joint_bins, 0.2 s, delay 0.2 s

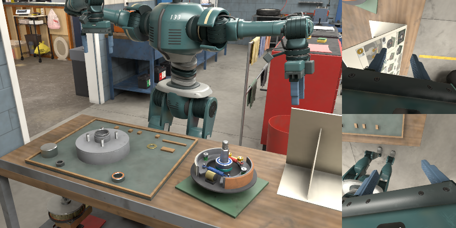R joints 113 54 -90 125 -69 96 -136, 341 -189 1178, 2 2 -100, 48 -88 -1, 101. L joints 75 107 -69 95 -95 94 -98, 271 639 1116, 0 17 -99, -100 -5 0, 57. Torso joints 488. Base. Camera 1234 866 1444, -74 -55 -39, -60 80 0

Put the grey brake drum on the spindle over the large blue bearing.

118 112 118 119 104 105 131 111 127 110 129 138 129 135 190 52 127 128 128 128
